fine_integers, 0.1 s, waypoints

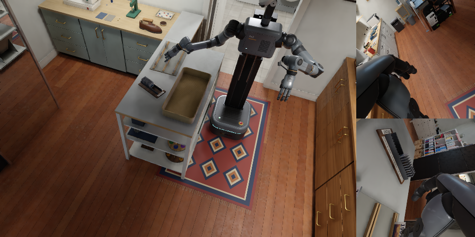R 226 -709 142, -12 -57 -81, 93 -36 11, 36, tips 16 10 124, 27 82 125, 6 43 75, -13 40 66. L 570 207 380, 0 0 -100, -100 0 0, 96, tips 17 13 122, 29 -106 123, 6 -107 125, -18 -107 121. Base. Camera 1910 -186 1583, -59 -13 -79, -29 96 6
22611,-70935,14208,22043,14588,-6007,3568,1615,1040,12391,2670,8168,12532,560,4347,7467,-1312,4034,6634,57017,20720,37995,22204,-22207,-7,9600,1695,1267,12196,2906,-10600,12348,560,-10692,12459,-1799,-10702,12099,0,0,0

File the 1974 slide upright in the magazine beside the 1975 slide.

8102,-67905,14200,21090,15686,-5660,3566,1629,1043,12393,2644,8188,12532,560,4349,7478,-1318,4033,6645,57082,20733,37962,22209,-22208,5,9600,1695,1267,12196,2906,-10599,12349,560,-10691,12459,-1799,-10702,12099,-2,-3,2
